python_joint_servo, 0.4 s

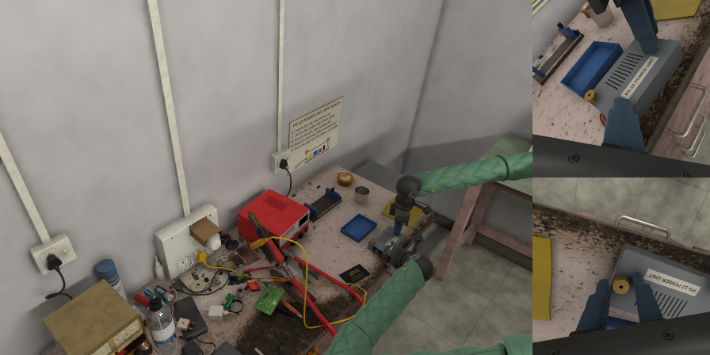R joints 73 39 -90 102 -106 82 -156, 751 -126 49, 0 0 -100, -64 77 0, 28. L joints 48 37 -82 119 -4 -60 -154, 701 -21 49, 79 -37 -48, -61 -50 -62, 0. Torso joints 684. Base. Camera 133 910 1095, 67 -45 -59, -56 -83 0
right.servo_j([1.270, 0.679, -1.574, 1.775, -1.847, 1.428, -2.719])
right.gripper.move(0.028)
left.servo_j([0.840, 0.652, -1.432, 2.084, -0.067, -1.042, -2.682])
left.gripper.move(0.000)
torso.move(0.684)
base.move(0.000, 0.000, 0.000)

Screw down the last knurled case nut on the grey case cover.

right.servo_j([1.270, 0.679, -1.573, 1.774, -1.846, 1.428, -2.721])
right.gripper.move(0.014)
left.servo_j([0.841, 0.651, -1.437, 2.078, -0.051, -1.043, -2.686])
